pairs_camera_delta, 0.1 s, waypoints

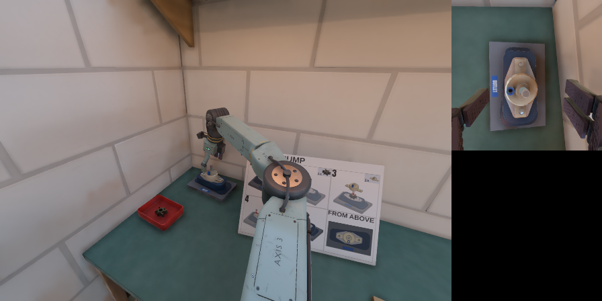R -66 58 798, -15 72 68, 53 -52 67, 100. Base. Camera 543, 0 -90 -44

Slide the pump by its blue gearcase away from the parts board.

position x=+5 y=-15 z=-69 rotation rx=+10.0 ry=+10.1 rz=+4.8 grip=+20 | base forward=+0 left=+0 turn_left=+0.0
